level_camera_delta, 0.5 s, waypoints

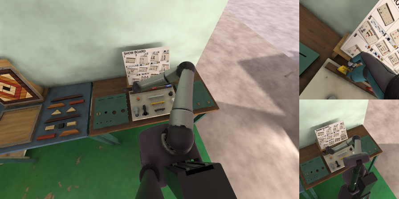R -123 806 572, 2 100 8, -19 -8 98, 0, tips 15 40 124, 24 53 125, 7 53 125, -10 42 56, -22 42 51. Base. Head -12 60. Camera 1752, 0 87 50, 100 0 0

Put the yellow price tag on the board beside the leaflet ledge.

R499504500500500500501t503519492i497491496m498491495r500500500l501499501
